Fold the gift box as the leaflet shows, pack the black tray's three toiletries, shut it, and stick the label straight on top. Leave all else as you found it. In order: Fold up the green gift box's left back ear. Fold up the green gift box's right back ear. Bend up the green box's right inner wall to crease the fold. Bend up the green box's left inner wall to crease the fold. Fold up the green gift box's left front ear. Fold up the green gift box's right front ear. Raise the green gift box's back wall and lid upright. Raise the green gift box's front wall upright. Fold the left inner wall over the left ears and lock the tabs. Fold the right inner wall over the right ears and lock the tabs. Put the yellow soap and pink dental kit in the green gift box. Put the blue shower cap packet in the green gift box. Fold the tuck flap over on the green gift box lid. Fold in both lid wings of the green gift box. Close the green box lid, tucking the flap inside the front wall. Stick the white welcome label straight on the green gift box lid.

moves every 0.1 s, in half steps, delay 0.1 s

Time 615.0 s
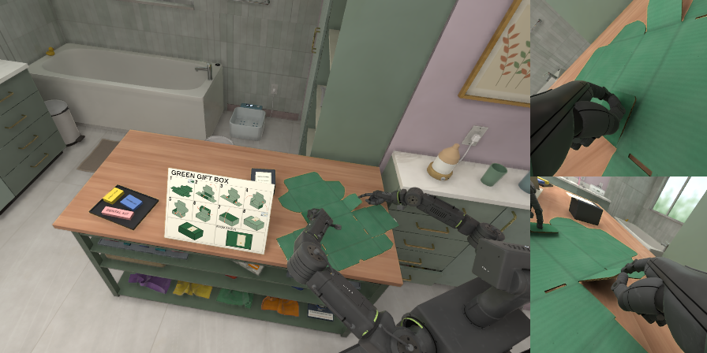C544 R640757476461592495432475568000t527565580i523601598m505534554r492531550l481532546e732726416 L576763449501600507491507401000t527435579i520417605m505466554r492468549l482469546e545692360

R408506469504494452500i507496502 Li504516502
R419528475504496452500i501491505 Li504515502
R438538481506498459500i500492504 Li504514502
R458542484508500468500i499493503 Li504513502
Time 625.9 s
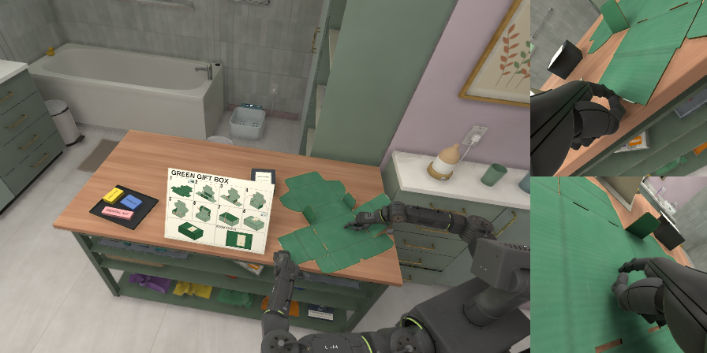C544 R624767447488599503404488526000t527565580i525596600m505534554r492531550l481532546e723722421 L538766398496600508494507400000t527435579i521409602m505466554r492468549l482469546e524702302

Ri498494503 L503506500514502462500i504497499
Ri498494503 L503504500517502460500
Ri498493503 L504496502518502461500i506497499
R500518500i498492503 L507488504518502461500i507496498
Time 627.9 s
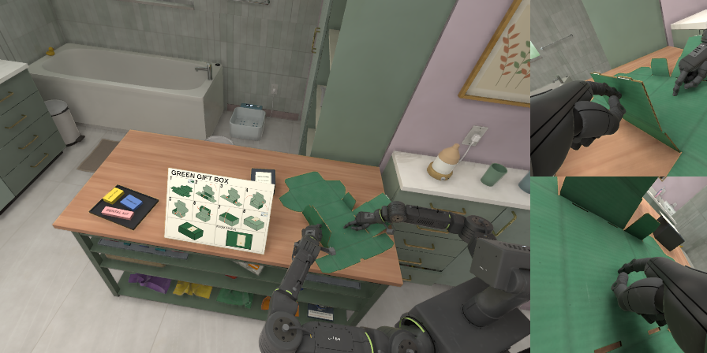C544 R623767448488599503404487526000t527565580i525594601m505534554r492531550l481532546e723722421 L570737412536590523500525403000t527435579i527408602m505466554r492468549l482469546e525693312

Ri496484505 L472424488506510530500i497499499
L465442483505514531500
L476468489501512521500i499499500
Ri496483504 L487486495500506511500
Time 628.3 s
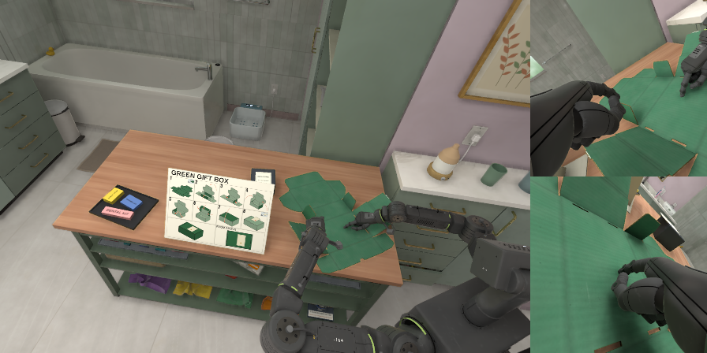C544 R623767447488599503404487526000t527565580i524594601m505534554r492531550l481532546e723722421 L567724411520595524490527404000t527435579i524408602m505466554r492468549l482469546e525689310

Li501500500
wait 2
Ri496483504
Ri497482505
L501502501
hold
Ri496481505 L501502501
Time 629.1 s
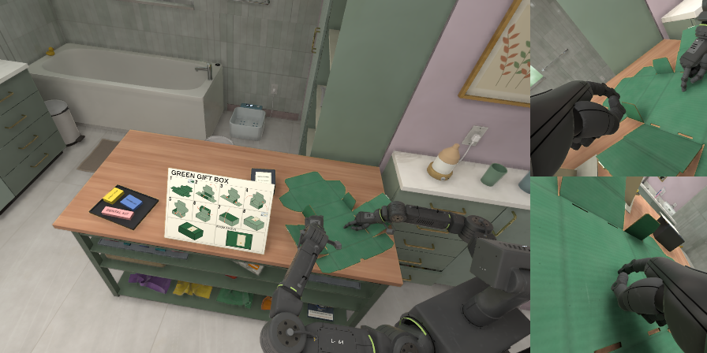C544 R623767448488599503404487526000t527565580i524594601m505534554r492531550l481532546e723722421 L565722410516596524487526404000t527435579i524408602m505466554r492468549l482469546e525689309

hold
hold
R503500500 L501508477497504503500
R506478497i496480504 L500518448494510508500
R516458488 L500526415491514514500
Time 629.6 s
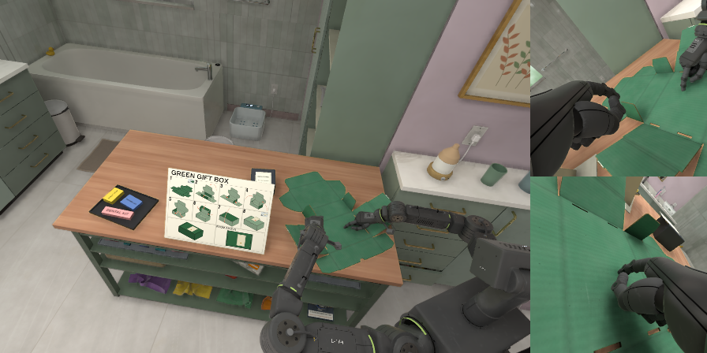C544 R623767448488599503404488526000t527565580i524592602m505534554r492531550l481532546e723722421 L565723409516596523486525404000t527435579i524408602m505466554r492468549l482469546e525689308

R529448470500502494500i498485502 L501534392489518518500
R545460452500504497500i502507499 L502546388488518519500
R557484438499504499500i503516497 L503562401488518519500
R566502433499504499500i503517496 L503588439487512515500
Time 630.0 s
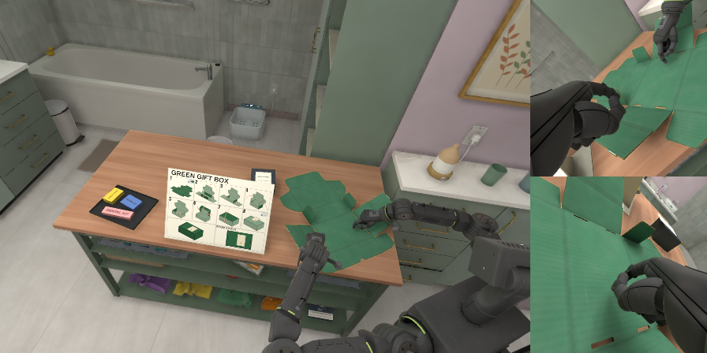C544 R628759443491600503404491527000t527565580i521575606m505534554r492531550l481532546e727718420 L564730393508598517475518405000t527435579i524408602m505466554r492468549l482469546e526698294

R567510432499504499500 L502612476487504512500
R567510432499504499500i501505499 L501626499490500510500
R564512434497504500500 L503624506491498508500
R548518449 L504604504494498505500
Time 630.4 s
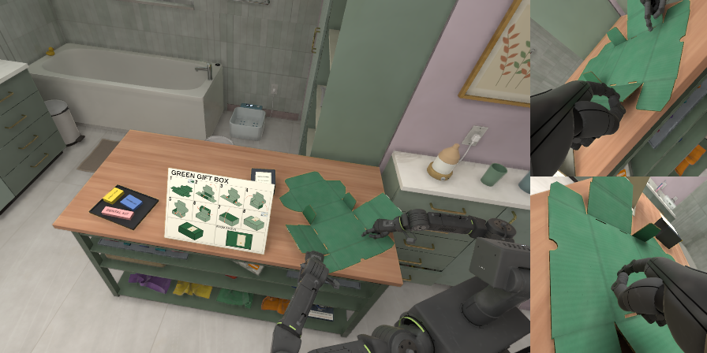C544 R640760431492600503405491530000t527565580i524592602m505534554r492531550l481532546e740718414 L564748385501600509469509405000t527435579i524408602m505466554r492468549l482469546e526703291

R531526466e529496478 L507578504496500504500
R515522484 L506546503
L503520500
hold
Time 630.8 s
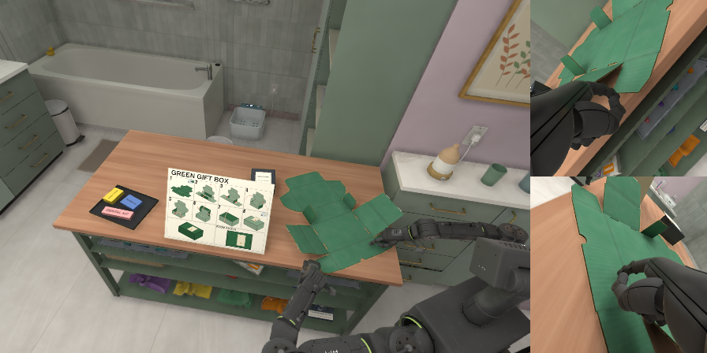C544 R646764425492600503405491531000t527565580i524593602m505534554r492531550l481532546e746717409 L565764386498600506469505405000t527435579i524408602m505466554r492468549l482469546e525703297

hold
hold
hold
hold
L500498497
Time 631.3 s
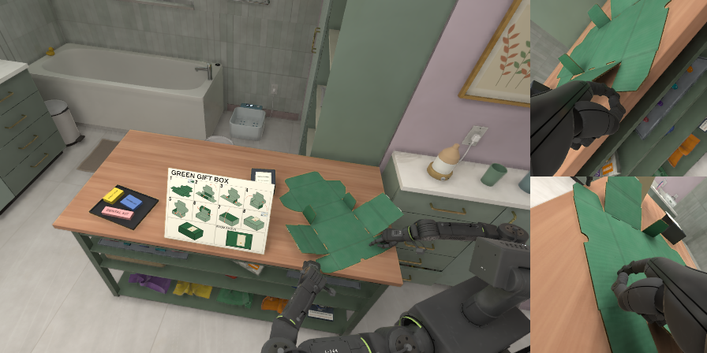C544 R646764424492600502405491531000t527565580i524593602m505534554r492531550l481532546e747717409 L565765386498600506469505405000t527435579i524408602m505466554r492468549l482469546e525703297

hold
hold
hold
R501510499 L501498499500498500500
R503520500 L504500499
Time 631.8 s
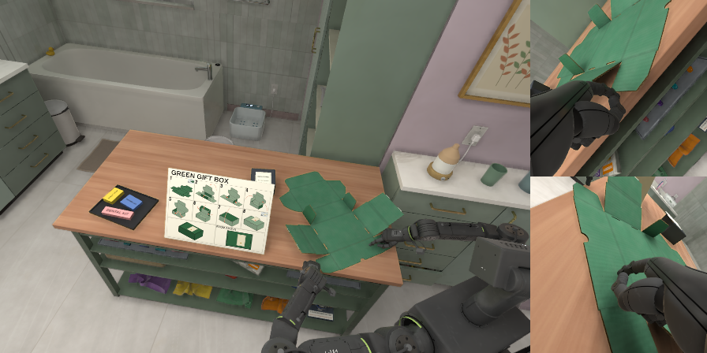C544 R646764424492600502405491531000t527565580i524593602m505534554r492531550l481532546e747717409 L564765386498600506469505405000t527435579i524408602m505466554r492468549l482469546e525703297

R504526499503500500500 L506500497
R504526499i500501499 L506502497
R504524499 L504508499
L504514502
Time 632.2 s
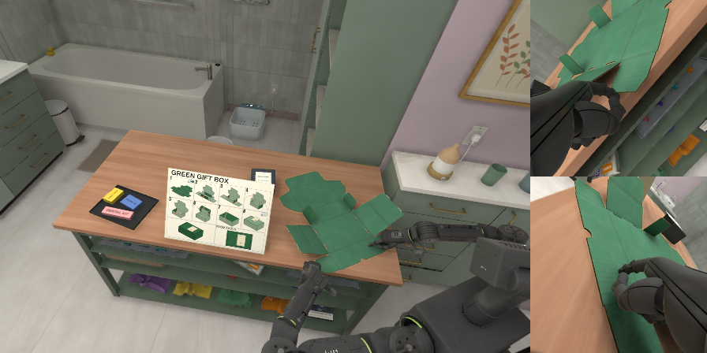C544 R647767424490599504406490531000t527565580i524596601m505534554r492531550l481532546e747718408 L565764386498600506470505405000t527435579i524408602m505466554r492468549l482469546e525703297

Ri500495502 L507512504
Ri500492504 L511506506
Ri499491504 L515502508
Ri499490504 L515500508500500500500
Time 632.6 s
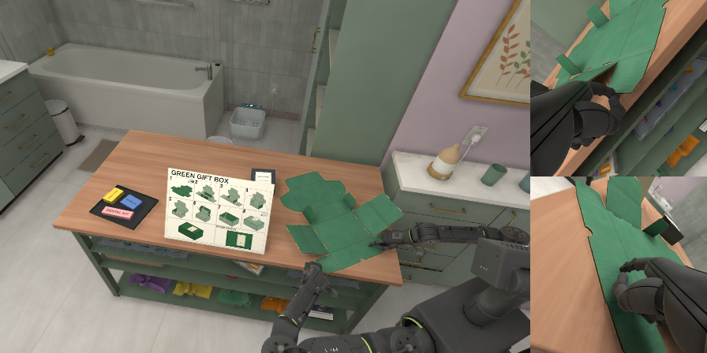C544 R647768424488599504406487531000t527565580i525598599m505534554r492531550l481532546e748718407 L567766386498600506470505405000t527435579i524407602m505466554r492468549l482469546e525703299

Ri500492503 L512498507i502499500
Ri500491503 L508494506500500497500
Ri500489504 L506496503506502486500i503496499
L504496502511502473500i504495499
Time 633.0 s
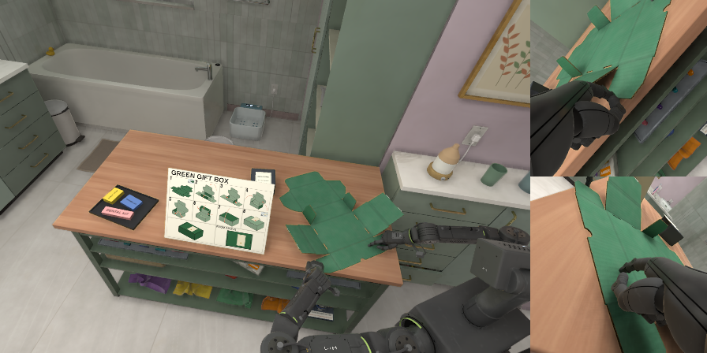C544 R647767424488599504406487531000t527565580i524597600m505534554r492531550l481532546e748718407 L568765387498600507471506404000t527435579i520413604m505466554r492468549l482469546e524703301

Ri499488505 L507498502515502464500i505492497
Ri499487505 L511498503518502461500i506491497
L517500506520502460500i507490497
Ri499488504 L522500509520502460500i509489497
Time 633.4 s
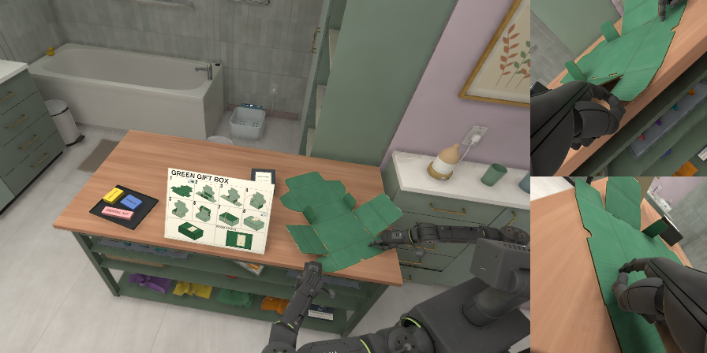C544 R647767424488599504406487531000t527565580i524596600m505534554r492531550l481532546e748718407 L569765387517597515473519406000t527435579i518416604m505466554r492468549l482469546e525705295

Ri500488504 L526496514517502468500i510489496
Ri501488504 L532490517511502479500i511487495
L542474521502502496500i510491495
Ri502487505 L547460521494502508500i507493496
